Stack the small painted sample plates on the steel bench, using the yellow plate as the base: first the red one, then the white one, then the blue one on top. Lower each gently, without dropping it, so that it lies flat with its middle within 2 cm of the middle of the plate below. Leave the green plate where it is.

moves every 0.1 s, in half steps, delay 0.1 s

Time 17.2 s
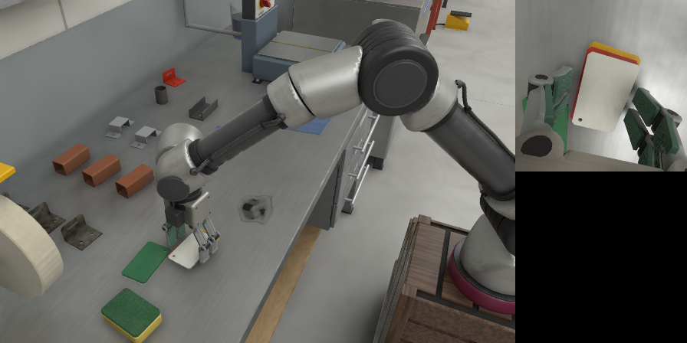C538 R469678412500600499583500445076

hold
R502496499500500500478
hold
hold
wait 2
R503496501
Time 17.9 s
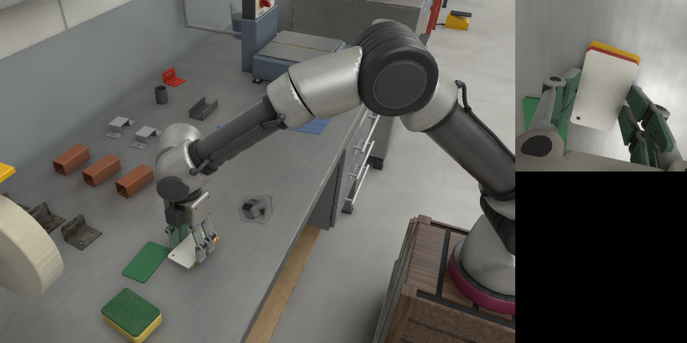C538 R469677411500600499583499445059

hold
R504496501501500502494
hold
hold
R501496502500500500500
hold
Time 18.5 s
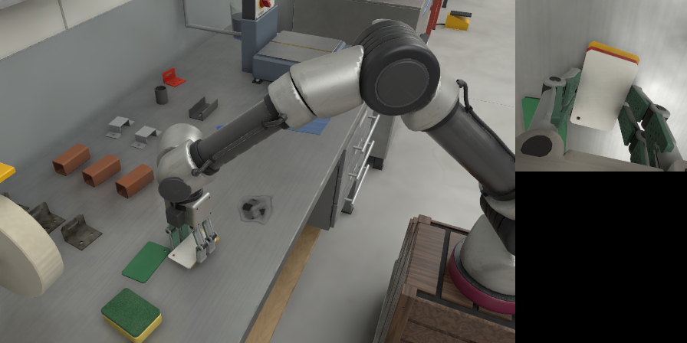C538 R469677411500600500583500445059

hold
R503490501
R504484501
R505482503
R506486504
